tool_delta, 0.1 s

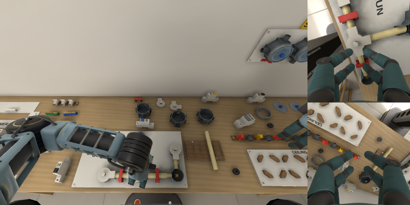R 442 404 173, -1 100 0, -87 -1 -49, 22, tips 18 -19 131, 19 19 131, -19 19 131, -19 -19 131. L -42 529 96, 0 100 -1, 28 1 96, 21, tips 19 17 131, 19 -19 131, -19 -16 131, -19 16 131. Base. Head 0 52. Camera 1476, 0 79 61, 100 0 0

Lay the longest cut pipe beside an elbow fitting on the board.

R500500500500500500499t500500500i500500500m500500500r500500500 L490529476500501526498t500500500i500501501m500499500r500501501 B500500500
